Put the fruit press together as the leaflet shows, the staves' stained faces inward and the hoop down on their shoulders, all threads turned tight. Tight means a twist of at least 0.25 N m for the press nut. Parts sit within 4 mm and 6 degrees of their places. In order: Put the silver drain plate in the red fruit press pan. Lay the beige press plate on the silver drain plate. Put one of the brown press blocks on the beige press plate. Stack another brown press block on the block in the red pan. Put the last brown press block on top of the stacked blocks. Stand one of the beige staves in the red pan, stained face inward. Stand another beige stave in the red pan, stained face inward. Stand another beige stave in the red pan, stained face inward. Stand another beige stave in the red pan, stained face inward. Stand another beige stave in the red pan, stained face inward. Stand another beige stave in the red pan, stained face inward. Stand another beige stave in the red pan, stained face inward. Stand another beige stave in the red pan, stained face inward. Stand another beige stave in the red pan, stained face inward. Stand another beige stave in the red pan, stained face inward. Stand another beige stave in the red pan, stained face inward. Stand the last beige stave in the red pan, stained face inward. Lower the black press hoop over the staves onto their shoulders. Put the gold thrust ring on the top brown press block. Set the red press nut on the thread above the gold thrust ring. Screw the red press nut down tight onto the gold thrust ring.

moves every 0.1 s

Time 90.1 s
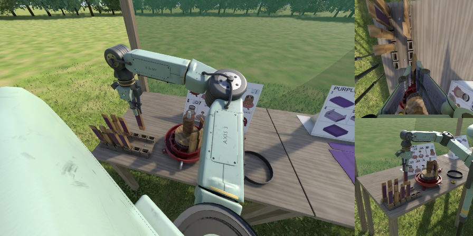C544 R454593359500600501534500594007e536545322

R553481507499511500500
R554484508500511499500
R555486509500511499500
R555488511500511500500
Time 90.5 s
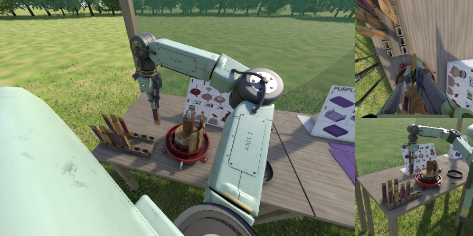C544 R477586362500600500548500588007e552542314

R554491511500511500500
R556493511500511499500
R555495509500511499500
R556497507500511500500
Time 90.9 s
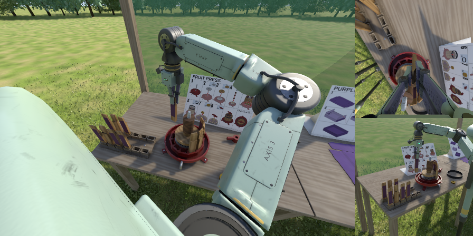C544 R496583366500600500560500580007e564542306

R556501502500510500500
R557504495499508499500
R548510487499504499500
R536515479
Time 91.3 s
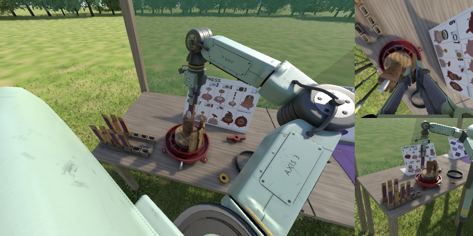C544 R521585365500600500570500572007e576544295

R523521478
R510522483500500500500
R501518491
R499509496
